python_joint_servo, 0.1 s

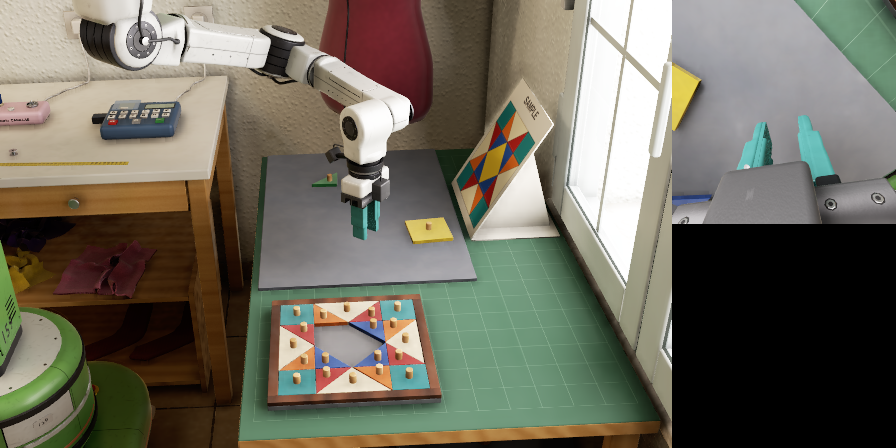R joints -47 72 99 100 -70 -84 -17, 757 -57 809, 0 0 -100, -62 -78 0, 30. Torso joints 400. Base. Camera 653 -1467 1652, 3 86 -51, 100 -5 -3
arm.servo_j([-0.814, 1.251, 1.736, 1.744, -1.226, -1.472, -0.299])
arm.gripper.move(0.030)
torso.move(0.400)
base.move(0.000, 0.000, 0.000)

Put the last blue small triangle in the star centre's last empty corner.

arm.servo_j([-0.942, 1.276, 1.765, 1.748, -1.244, -1.441, -0.199])
torso.move(0.402)
